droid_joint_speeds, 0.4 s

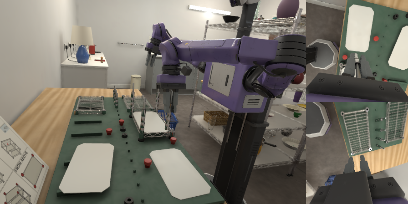R joints 116 72 93 117 -33 -128 0, 443 -296 263, 21 0 -98, 98 3 21, 20. L joints 125 47 63 104 -37 -118 3, 490 253 178, 0 26 -96, 100 3 1, 16. Torso joints 673. Base. Camera 728 832 407, -27 -91 -32, -96 25 10

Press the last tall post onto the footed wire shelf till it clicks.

[0.00, 0.00, 0.00, 0.00, -0.01, 0.00, 0.00, 0.79, 0.02, -0.32, 0.06, 0.24, 0.10, 0.21, 0.39, 1.00, 0.002, 0.000, 0.000, 0.000]
